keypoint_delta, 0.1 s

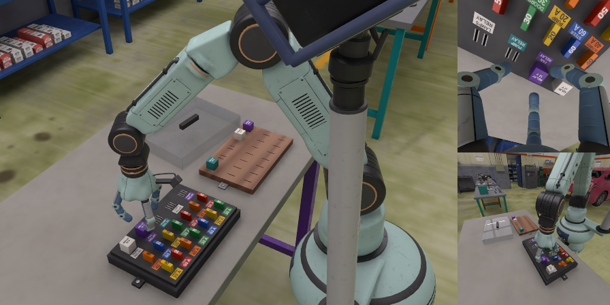R -212 812 785, 0 100 1, -49 1 -87, 59, tips 0 -44 146, 30 18 146, -29 17 146. Base. Camera 904, 0 62 79, 100 0 0

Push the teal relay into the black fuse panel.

R525494543499500495503500503t500508500i502500500m499500500 B500500500
